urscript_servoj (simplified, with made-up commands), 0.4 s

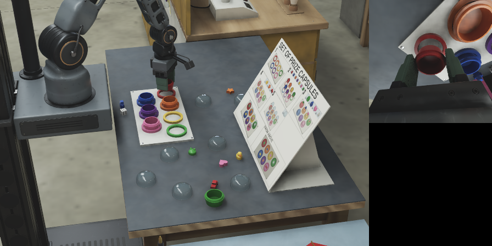R joints -28 34 125 0 21 58, 381 169 49, 1 0 -100, -50 -86 -1, 51. Torso joints 583. Base. Camera 171 -1670 1084, 12 83 -55, 99 -16 -2
servoj([-0.4856, 0.5963, 2.1730, -0.0028, 0.3645, 1.0154])
rq_move(116)
set_torso([0.583])
set_base([0.000, 0.000, 0.0000])

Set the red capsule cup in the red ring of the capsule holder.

servoj([-0.4849, 0.6717, 2.1535, -0.0033, 0.3105, 1.0153])
rq_move(84)
set_base([0.000, 0.000, 0.0002])
